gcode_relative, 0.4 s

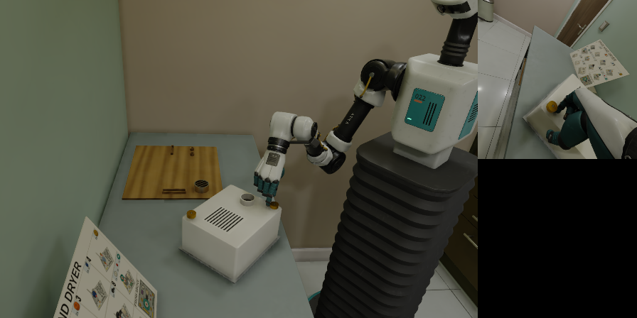R 425 -221 136, 0 0 -100, 88 47 0, 23, tips 15 20 125, 14 73 126, 7 43 74, -10 40 66, -21 39 59. Base. Camera 1142 364 761, -61 -63 -48, -74 66 8

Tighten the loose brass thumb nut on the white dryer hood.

G91 G1 X17.9 Y5.5 Z0.7 A0.0 B0.0 C0.0 S22.2
M100 (index) 0.3 2.0 -0.5
